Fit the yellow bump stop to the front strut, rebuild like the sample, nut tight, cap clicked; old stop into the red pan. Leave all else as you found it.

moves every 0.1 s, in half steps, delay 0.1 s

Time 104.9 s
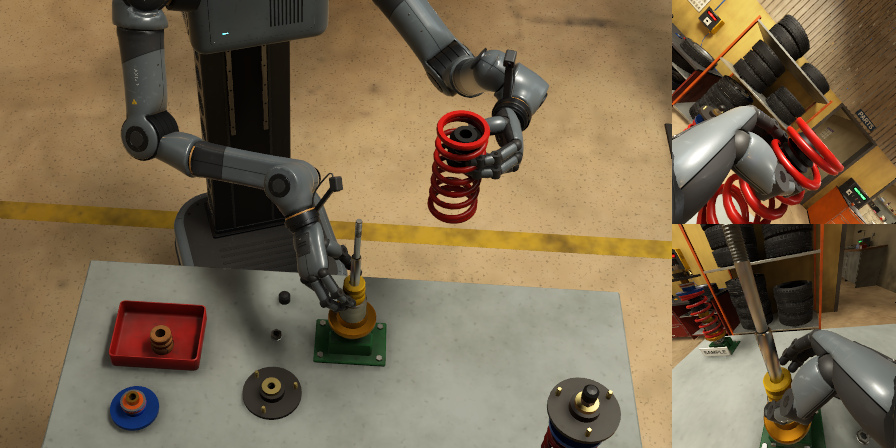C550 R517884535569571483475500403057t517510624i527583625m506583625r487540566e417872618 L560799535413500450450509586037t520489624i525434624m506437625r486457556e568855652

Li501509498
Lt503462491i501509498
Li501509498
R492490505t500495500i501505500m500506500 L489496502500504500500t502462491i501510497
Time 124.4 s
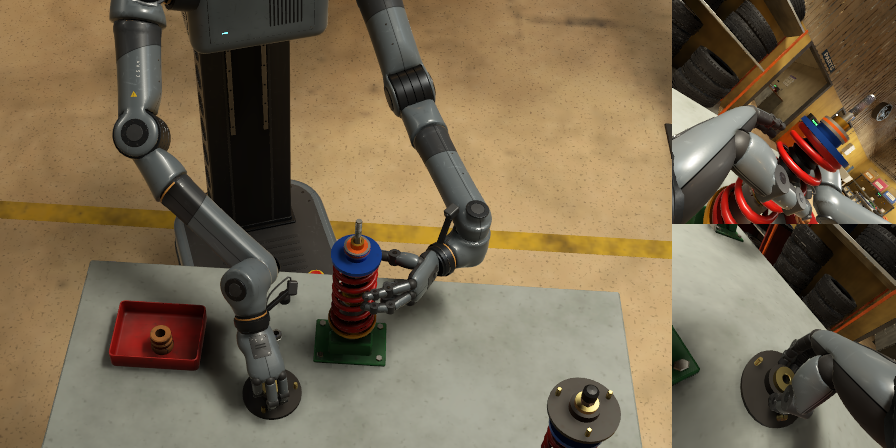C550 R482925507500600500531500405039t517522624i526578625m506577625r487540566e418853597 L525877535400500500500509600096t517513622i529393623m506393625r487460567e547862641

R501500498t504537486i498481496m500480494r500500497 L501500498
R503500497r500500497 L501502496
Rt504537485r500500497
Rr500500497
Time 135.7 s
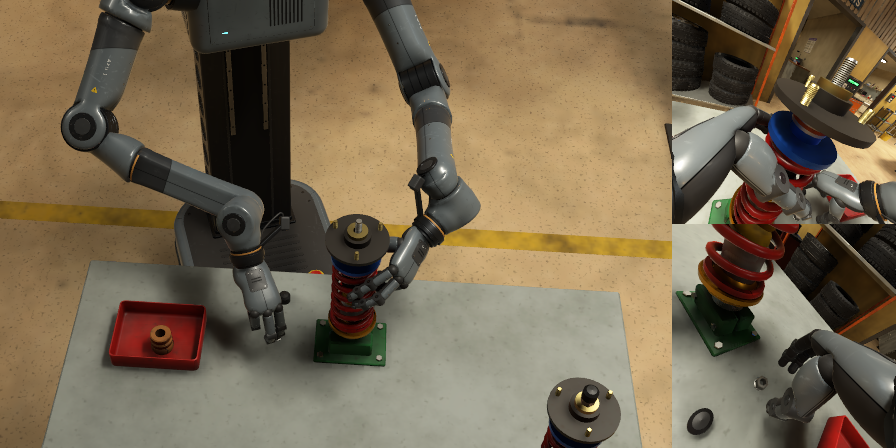C550 R479917538500600500536500407050t516514624i527580625m506580624r487540566e391858607 L520875535412547500500500600096t517513622i529393623m506393625r487460567e555863648

Lr500500499
hold
R502504501t500505500i500496500m500496500
R509512504500492500500t500506500i500495500m500495500e504496495
R517522507500486500500i500495500m500495500e507498494
R518528505500484500500t500504500i500495500m500495500e510502495
R518532505500486500500t500504500i500495500m500495500e513506499
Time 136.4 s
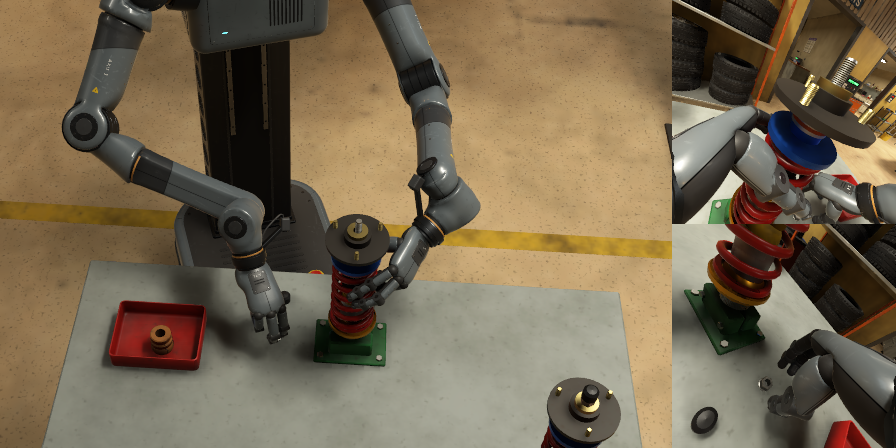C550 R480920539500600500541500409040t516519624i526576625m506576624r487540566e392858606 L519875535412547500500500600096t517513622i529393623m506393625r487460566e555863648

R509530504t500504500i500495500m500495500 Lr500500501
R503528503t500505500i500495500m500495500
Rt500505500i500495500m500495500
Rt500505500i500495500m500495500
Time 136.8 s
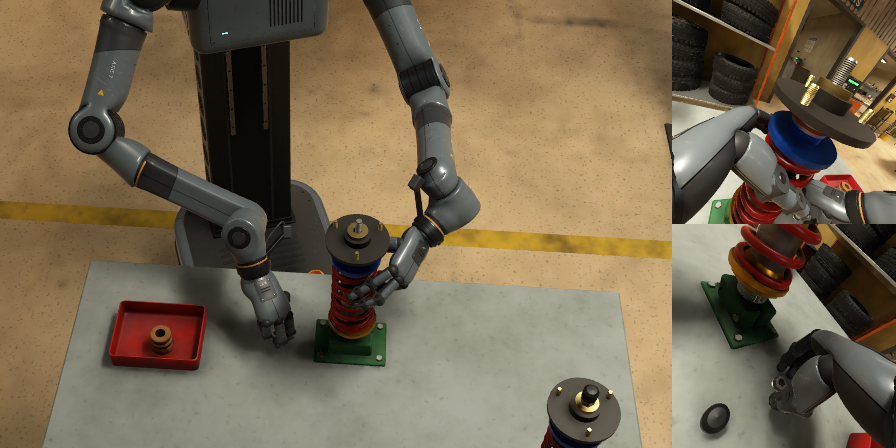C550 R483927539500600500546500411028t516525624i525569625m506568624r487540566e395860607 L520875535412547500500500600096t517513622i529393623m506393625r487460567e555863648

Rt500505500i500495500m500495500
R500500500t500505500i500495500m500495500
Rt500505500i500495500m500495500
Rt500505500i500495500m500495500
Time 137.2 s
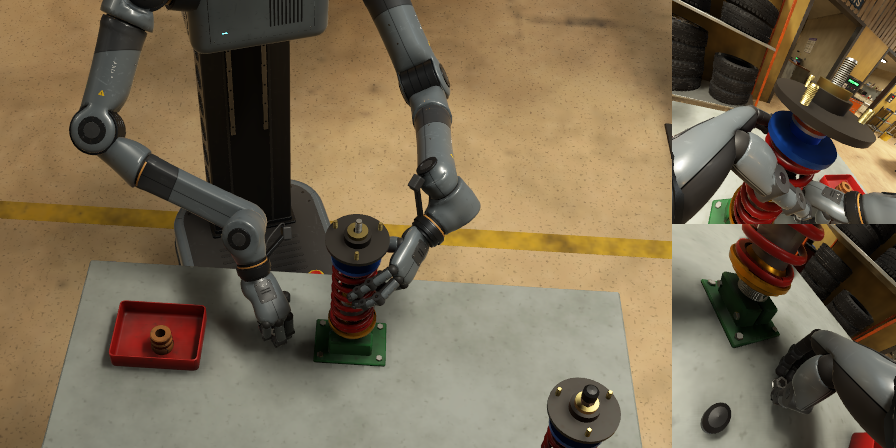C550 R483927539500600500546500411017t516530624i525563625m506563625r487540566e395860607 L520875535412547500500500600096t517513622i529393623m506393625r487460567e555863648

Rt500502500i500498500m500499500
Rt501511496i500496498m500496497r500500499
Rt502520493i499492497m500492496r500500497
Rt503525491i499489496m500489495
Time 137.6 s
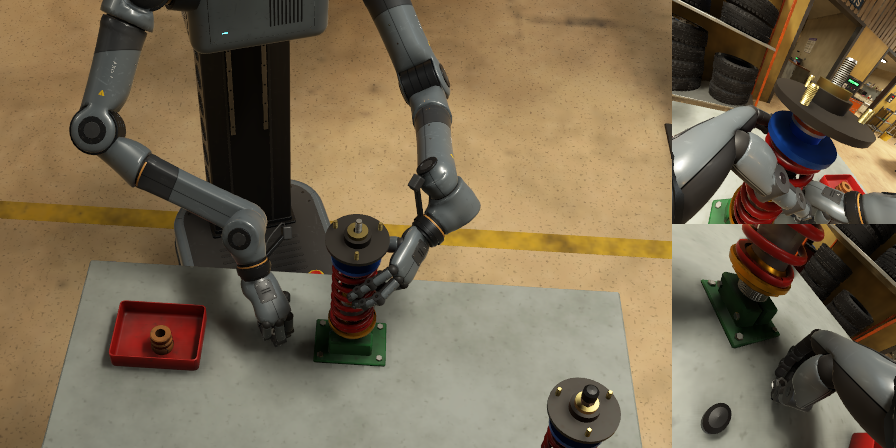C550 R483927539500600500546500411013t517531624i525561625m506562625r487540566e395860607 L520875535412547500500500600096t517513622i529393623m506393625r487460567e555863648

Rt502522492m500488495r500500497
Ri499489496r500500497
Rr500500497
R501500498r500500497
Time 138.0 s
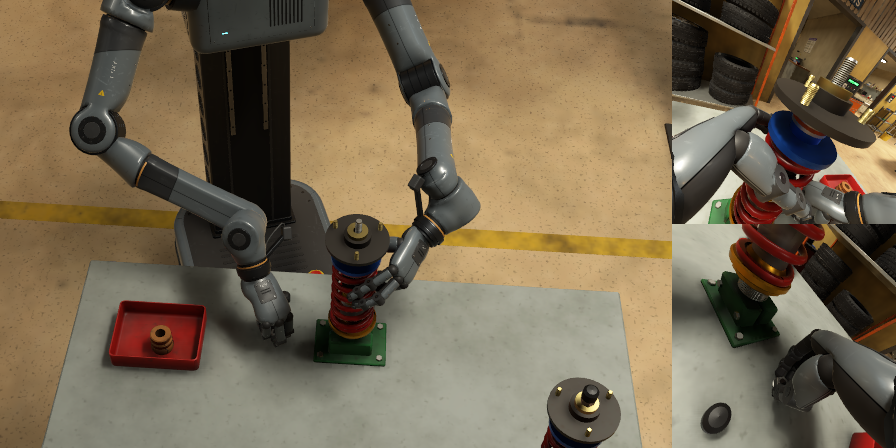C550 R483927539500600500546500411011t517534623i525560624m506562624r487540562e395860607 L520875535412547500500500600096t517513622i529393623m506393625r487460567e555863648

Rt502521492r500500497
Rt501515495i499493498m500491496
Rr500501498
hold
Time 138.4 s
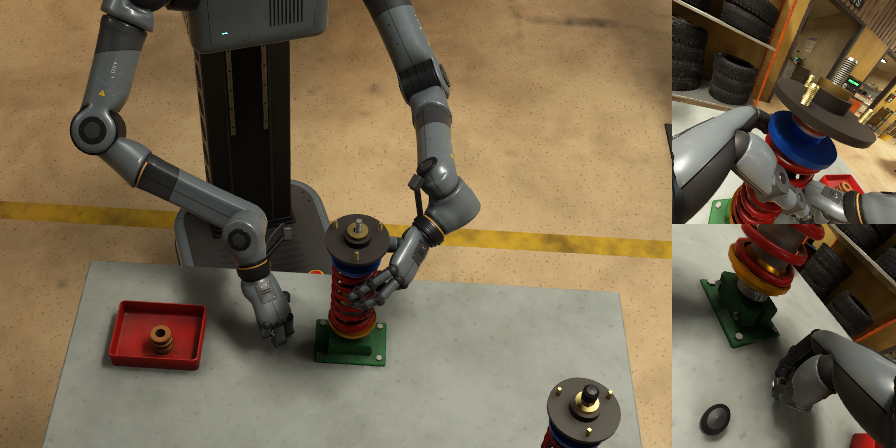C550 R483927539500600500546500411011t517533623i525560624m506562624r487540558e395860607 L520875535412547500500500600096t517513622i529393623m506393625r487460567e555863648

R500488500r500501499
R499470502
R500444500500498500500r500501499 Lr500500499
R502422501 L499500502
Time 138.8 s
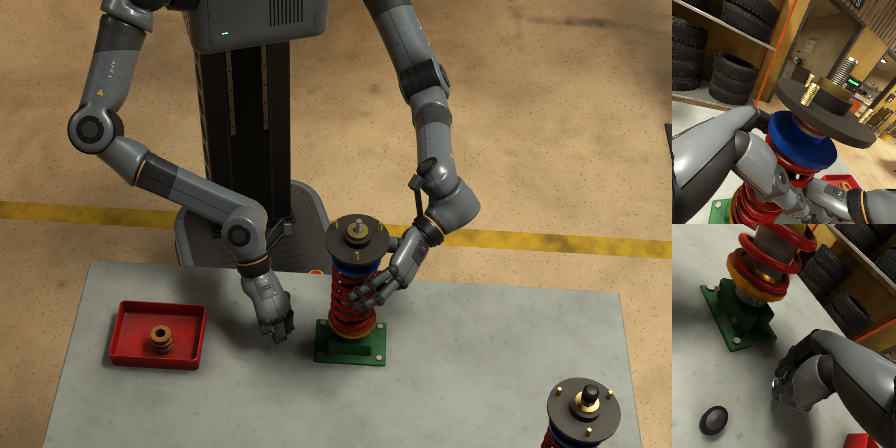C550 R483923539500600500546500411011t517533623i525560625m506562624r487542557e394859606 L520875535412547500500500600096t517513622i529393623m506393625r487460567e555863648

R503406499500496500500t501516494i499492497m500490496r500501499e481464478
R503400499500494500500t501517494i499491497e482460476
R504398500500494500500t501520493i499490496m500489495e486458475 L500500500
R506398500500494500500t502522492i499490496m500488495 Lr500501501
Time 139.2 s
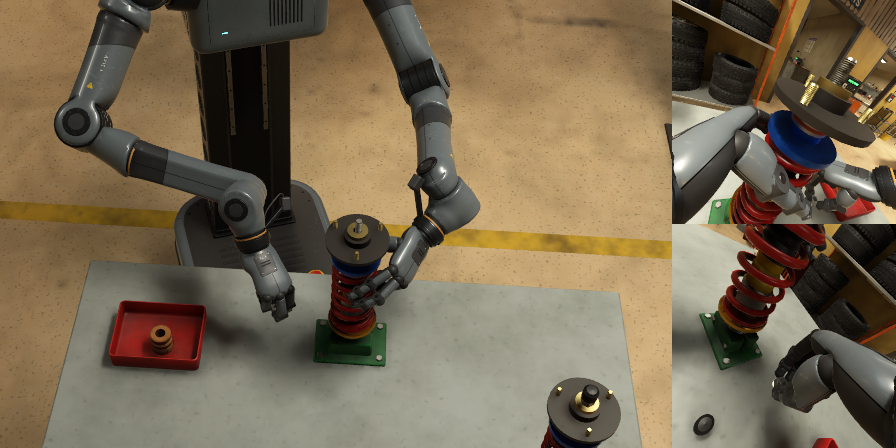C550 R484900539500600500550499413011t517533623i525560624m506562624r486543556e389850601 L519875535412547500500500600096t517513622i529393623m506393625r487460566e555863648

R509398499502494501500t502522492 Lr500500501
R511398498502494501500
R514398497500492500500t502519493i499491497
R516400498500492500500t501515495i500494498m500491496
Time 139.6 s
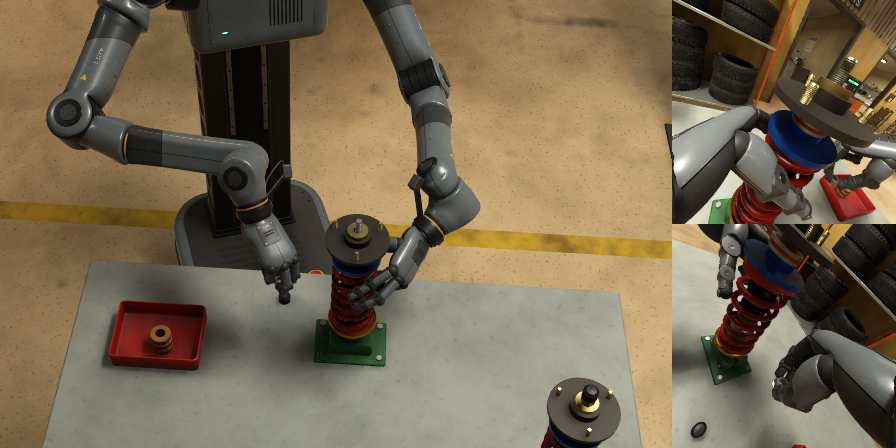C550 R486878539500600500554500416011t516533623i525559624m506562624r486543556e389842596 L519875535412547500500500600096t517513622i529393623m506393625r487460567e555863648

R520398499500494500500
R524400499500494500500e525454469
R531402497500494500500
R534404496502494501500
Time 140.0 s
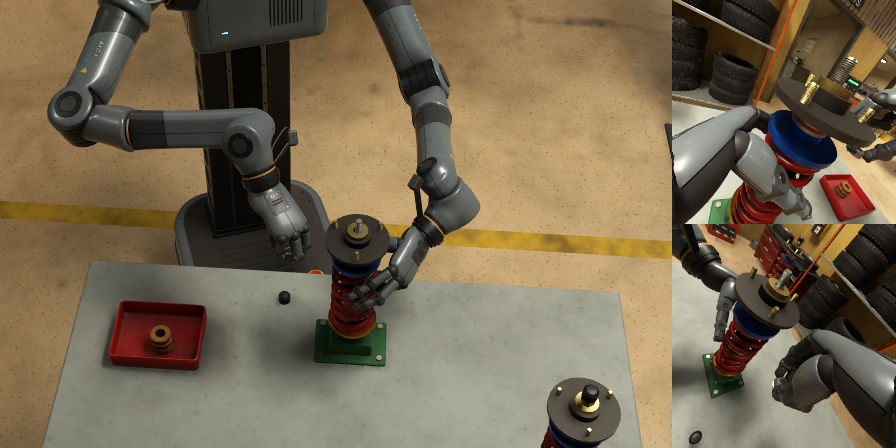C550 R490859538500600500558499418011t516533623i525560624m506562624r486543556e392835591 L519875535412547500500500600096t517513622i529393623m506393625r487460567e555863648

R540406496502494501500
R547408495500494500500
R556416494498492499500
R565422493498492499500
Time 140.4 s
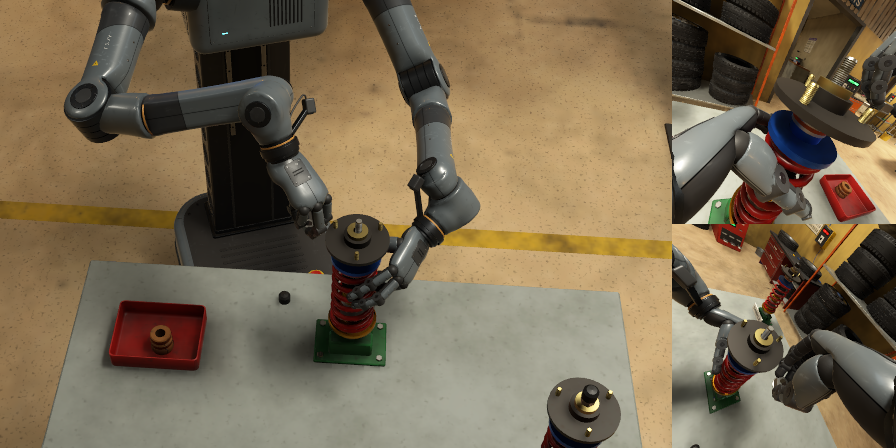C550 R500839538500600500562500421011t516533623i525560624m506562624r486543556e403826585 L519875535412547500500500600096t517513622i529393623m506393625r487460567e555863648

R573442494500494500500
R579466494500494500500
R567492494t501516495i499493498m500490496 Lr500500499
R541514494498498499500t501518494i499492497m500489495
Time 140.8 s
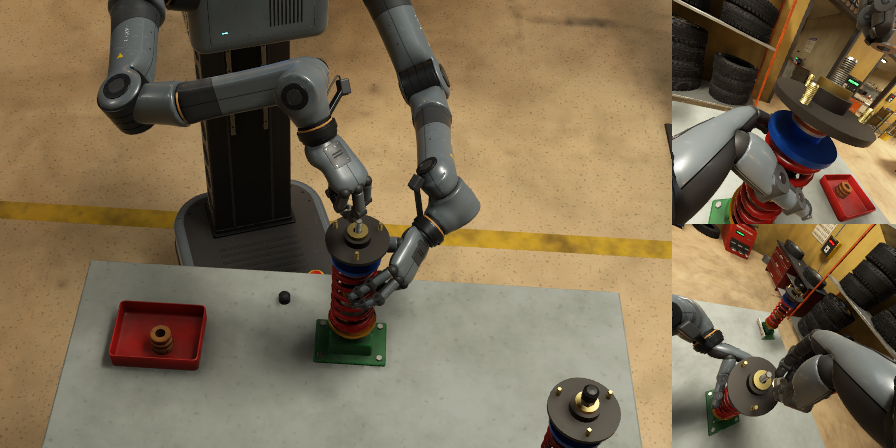C550 R516828536500600501566501424011t516533623i525560624m506562624r486543556e419817582 L520875535412547500500500600096t517513622i529393623m506393625r487460567e555863648

R516518498498498499500t502521493i499490497m500488495
R503510499
R498502499 Lr500500501
hold
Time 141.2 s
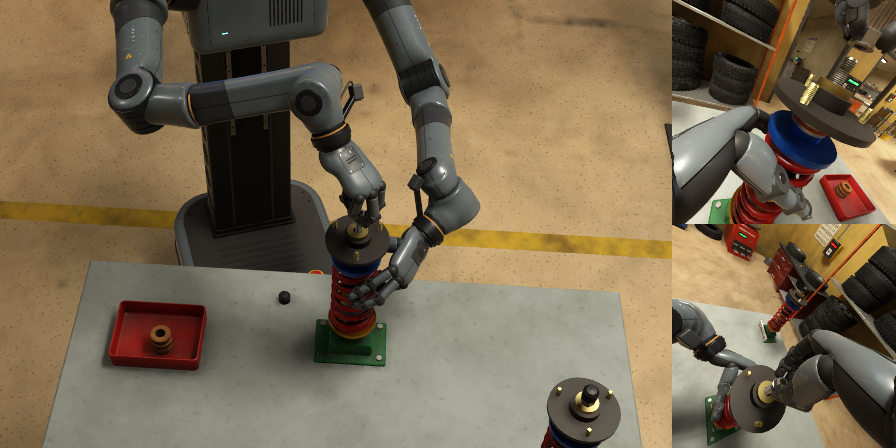C550 R519831536500600500566500425011t516533623i525559624m506562625r486543556e423817583 L519875535412547500500500600096t517513622i529393623m506393625r487460566e555863648

hold
hold
R499506502
R499512504
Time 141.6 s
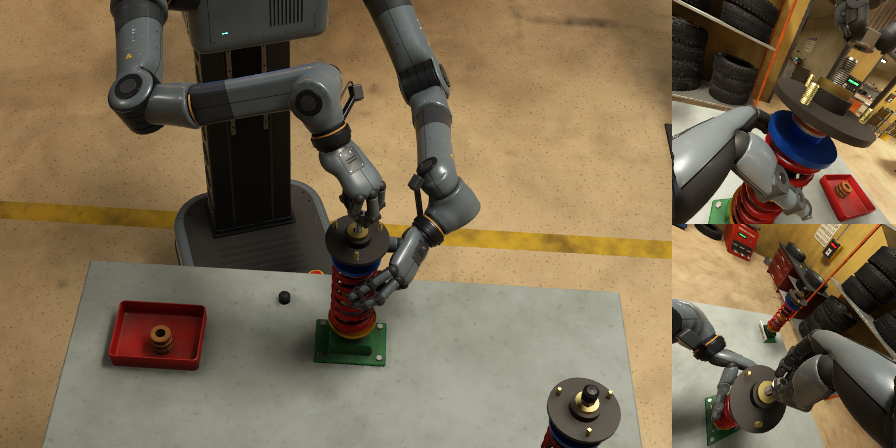C550 R519831536500600500566500425011t516533623i525559625m506562625r486543556e423817583 L519875535412547500500500600096t517513622i529393623m506393625r487460567e555863648

R499514502
R500512500
R501512503e496502500
R501510503e494498500
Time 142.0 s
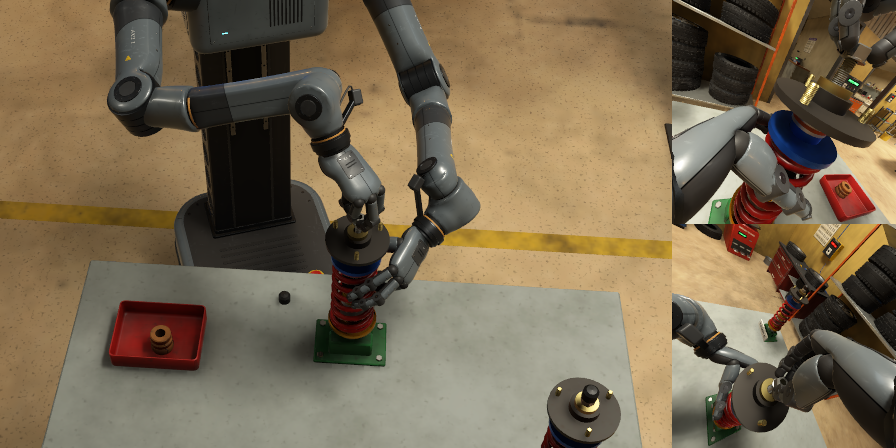C550 R519834536500600500566500425011t516533623i525559625m506562625r486543556e423819583 L519875535412547500500500600096t517513622i529393623m506393625r487460567e555863648

R499506502
hold
hold
R500506500
